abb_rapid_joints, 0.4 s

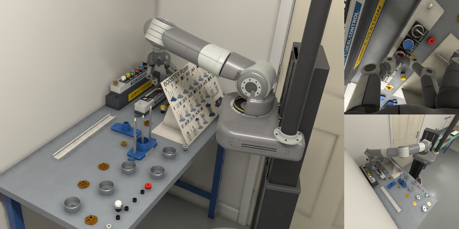R joints 14 76 -64 75 40 82 65, 489 -493 956, -7 -2 -100, -98 -19 7, 0, tips 0 -14 175, 30 122 159, 0 10 178, -30 124 158. Torso joints 893. Base. Camera 140 1292 1903, 13 -84 -53, -98 -19 6
MoveAbsJ [13.8,76.0,-63.8,75.2,40.4,82.0,65.2], vmax, fine, tool0;
g_MoveTo 0.0;
Set_thumb [0.0,-13.6,175.3];
Set_index [30.3,122.1,159.4];
Set_middle [0.0,9.5,178.1];
Set_ring [-30.3,124.1,157.6];
Set_torso [893.2];
Set_base [0.0,0.0,0.0];

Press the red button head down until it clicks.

MoveAbsJ [14.4,78.1,-62.7,74.5,41.8,80.3,66.0], vmax, fine, tool0;
Set_thumb [0.0,20.4,155.3];
Set_index [30.3,110.1,168.7];
Set_middle [0.0,-39.5,140.7];
Set_ring [-30.3,111.0,167.8];
Set_torso [892.0];
Set_base [-0.2,0.0,0.0];
